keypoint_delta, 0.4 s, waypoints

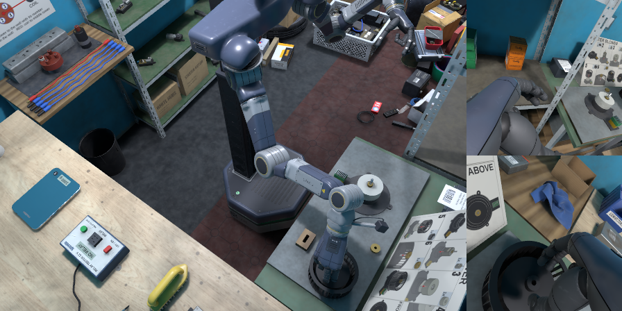R 183 1068 325, 6 100 -3, -43 0 -90, 42, tips 15 18 124, 24 75 125, 7 76 125, -10 41 65, -21 39 59. L 479 903 1052, -50 57 -65, -79 -1 61, 80, tips 15 1 125, 24 -94 125, 6 -94 125, -10 -40 66, -21 -39 59. Base. Camera 2060, -8 82 57, 99 10 0

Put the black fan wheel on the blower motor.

R501522500500499495499499505t499501501i500499501m500499501r500499501l500500501 L500500500500500500500500500t500500499m500500500r500500500l500500500 B500500500
